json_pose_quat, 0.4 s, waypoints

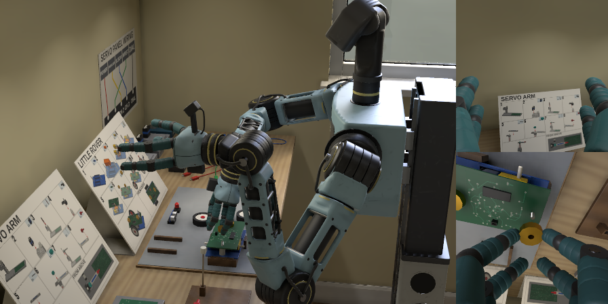R 404 -7 122, 27 6 -96, -26 97 -2, 22, tips 19 -20 132, 19 18 132, -19 13 130, -19 -12 130. L 471 373 485, 98 -19 -7, -19 -98 3, 112, tips 19 66 131, 19 -66 131, -19 -66 131, -19 66 131. Base. Camera 81 1598 980, 17 -91 -37, -98 -18 0
{"right": {"position": [0.404, -0.007, 0.122], "rotation": [0.137, -0.130, 0.982, 0.010], "gripper": 0.022, "thumb": [0.019, -0.020, 0.132], "index": [0.019, 0.018, 0.132], "middle": [-0.019, 0.013, 0.130], "ring": [-0.019, -0.012, 0.130]}, "left": {"position": [0.471, 0.373, 0.485], "rotation": [0.077, 0.730, -0.059, 0.677], "gripper": 0.112, "thumb": [0.019, 0.066, 0.131], "index": [0.019, -0.066, 0.131], "middle": [-0.019, -0.066, 0.131], "ring": [-0.019, 0.066, 0.131]}, "base": [0.000, 0.000, 0.000]}

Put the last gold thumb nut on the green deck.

{"right": {"position": [0.405, -0.004, 0.123], "rotation": [0.140, -0.133, 0.981, 0.016], "gripper": 0.006, "thumb": [0.019, -0.013, 0.130], "index": [0.019, 0.009, 0.128], "middle": [-0.019, 0.009, 0.129], "ring": [-0.019, -0.009, 0.129]}, "left": {"rotation": [0.077, 0.729, -0.060, 0.677]}}
